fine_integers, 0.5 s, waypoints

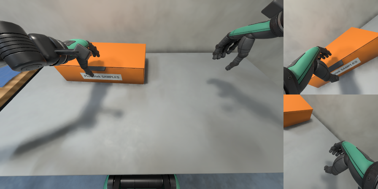R 504 -299 162, -1 0 -100, 99 14 -1, 52, tips 14 14 124, 21 80 125, 4 80 125, -13 81 121, -28 83 109. L 528 196 132, 34 -3 -94, -94 6 -34, 80, tips 15 0 124, 21 -94 126, 4 -94 125, -13 -94 122, -27 -94 107. Base. Head 0 38. Camera 198 0 368, 60 0 -80, 0 -100 0
50383,-29889,16210,-20550,-23674,177,5158,1442,1363,12433,2107,8026,12530,381,8017,12532,-1270,8069,12133,-2804,8285,10947,52830,19582,13215,-19699,21113,-3771,7970,1469,39,12449,2097,-9431,12567,384,-9432,12535,-1275,-9442,12167,-2731,-9419,10733,0,0,0,-7,6649

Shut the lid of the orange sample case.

50409,-29889,16172,-20549,-23672,178,5139,1453,1339,12432,2103,8046,12531,384,8072,12532,-1267,8088,12135,-2794,8283,10948,50944,20529,17451,-20666,22153,-1968,7951,1476,38,12452,2092,-9450,12564,390,-9401,12534,-1271,-9462,12165,-2769,-9618,10710,1,16,5,12,6654
